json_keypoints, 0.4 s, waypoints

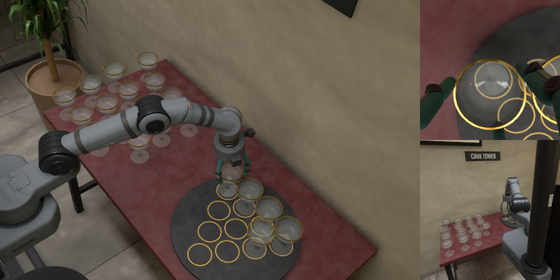R 712 -210 124, 18 2 -98, 62 -78 10, 91. Base. Camera -74 -862 1416, 48 46 -75, 76 -65 8
{"arm": {"points": [690.4, -212.2, 241.8, 678.3, -167.0, 118.2, 746.4, -253.5, 129.4]}, "base": [0.0, 0.0, 0.000]}

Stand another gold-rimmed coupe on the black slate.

{"arm": {"points": [688.8, -212.3, 247.0, 674.5, -164.0, 123.0, 747.4, -256.8, 135.2]}, "base": [0.0, 0.2, 0.000]}
